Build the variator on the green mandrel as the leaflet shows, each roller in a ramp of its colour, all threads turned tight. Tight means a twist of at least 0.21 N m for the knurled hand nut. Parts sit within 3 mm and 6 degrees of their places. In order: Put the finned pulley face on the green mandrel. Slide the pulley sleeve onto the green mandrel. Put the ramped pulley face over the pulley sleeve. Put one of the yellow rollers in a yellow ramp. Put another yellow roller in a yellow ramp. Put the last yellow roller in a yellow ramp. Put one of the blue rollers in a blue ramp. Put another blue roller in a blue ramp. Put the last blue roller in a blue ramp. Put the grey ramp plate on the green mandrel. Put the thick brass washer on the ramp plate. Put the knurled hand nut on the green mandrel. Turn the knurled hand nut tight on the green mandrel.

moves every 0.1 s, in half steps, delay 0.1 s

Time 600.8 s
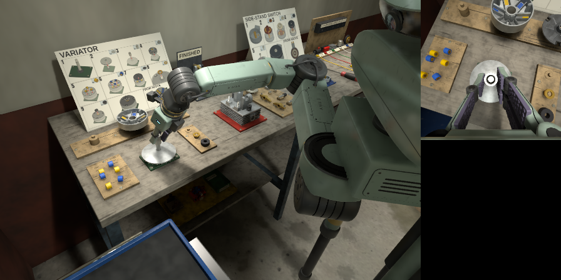C538 R460633417460587529559500581023e569584431

R500524500
R500514498
R500504500
hold
hold
R500500500500500500511
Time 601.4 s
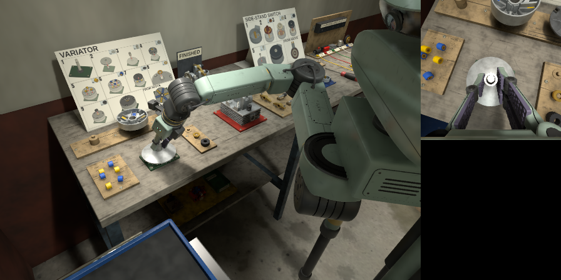C538 R460638417460587529559500581023e569586431

hold
hold
hold
R500488500
R500468500
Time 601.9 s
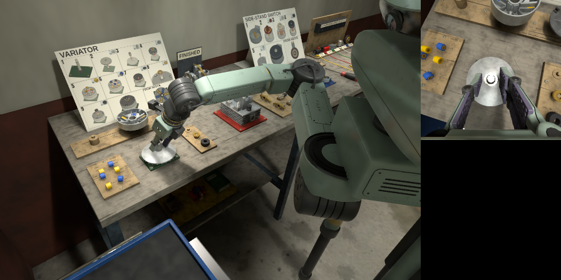C538 R460638417460587529559500581034e569586431

R497444504
R494428509
R480428527500502500500
R462446549
R446468567502502502540
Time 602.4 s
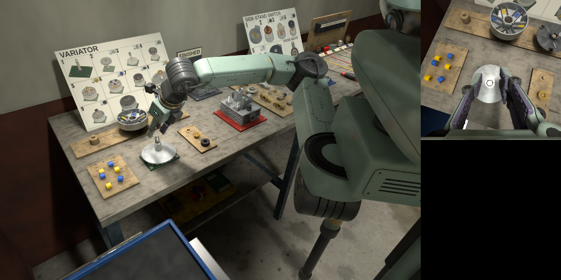C538 R457622421461587529559500580034e566580429

R440488578502502502540
R437498579502502502540
R437502581502502502540
R437504579502502502540
R439508580502502502540
